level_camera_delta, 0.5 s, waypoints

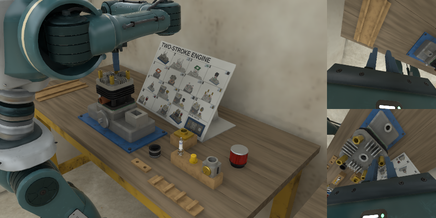R -182 391 1101, 0 100 0, -23 0 97, 21. L -483 357 1319, 1 100 0, 83 -1 -56, 22. Base. Camera 619, 0 46 89, 100 0 0

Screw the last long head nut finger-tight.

R500500500500486500479 L500500500
